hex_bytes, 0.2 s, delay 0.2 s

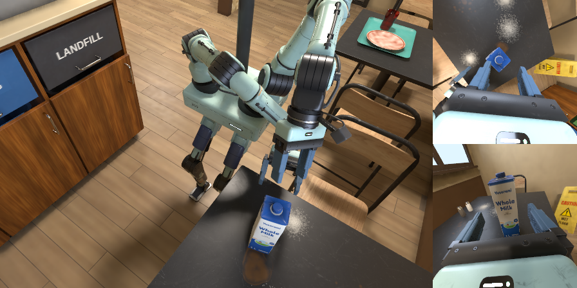R 229 688 424, -31 7 -95, -95 0 31, 94. L 196 506 340, -4 91 -42, -93 -19 -32, 58. Camera 859, 5 77 64, 100 -6 0

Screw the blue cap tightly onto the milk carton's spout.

done
